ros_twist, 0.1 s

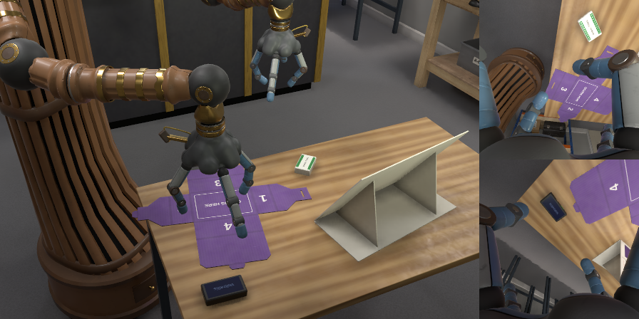R 807 -377 302, 0 0 -100, 59 81 0, 128, tips 0 -74 179, 146 0 157, 0 74 179, -146 0 157. L 697 221 301, 0 0 -100, 96 26 0, 64, tips 0 42 174, 144 0 160, 0 -42 174, -146 0 157. Base. Camera 1248 -1084 1010, -38 72 -59, 88 47 0

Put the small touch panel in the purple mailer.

right_twist: {linear: {x: 0.002, y: 0.004, z: 0.001}, angular: {x: 0.00, y: 0.00, z: 0.00}}
right_gripper: {position: 0.129}
right_thumb: {thumb_x: 0.000, thumb_y: 0.000, thumb_z: 0.000}
right_index: {index_x: 0.000, index_y: 0.000, index_z: 0.000}
right_middle: {middle_x: 0.000, middle_y: 0.000, middle_z: 0.000}
right_ring: {ring_x: 0.000, ring_y: 0.000, ring_z: 0.000}
left_twist: {linear: {x: 0.002, y: 0.005, z: -0.002}, angular: {x: -0.02, y: 0.02, z: 0.00}}
left_gripper: {position: 0.064}
left_thumb: {thumb_x: 0.000, thumb_y: 0.000, thumb_z: 0.000}
left_index: {index_x: 0.000, index_y: 0.000, index_z: 0.000}
left_middle: {middle_x: 0.000, middle_y: 0.000, middle_z: 0.000}
left_ring: {ring_x: 0.000, ring_y: 0.000, ring_z: 0.000}
cmd_vel: {linear: {x: 0.170, y: 0.200}, angular: {z: -0.25}}
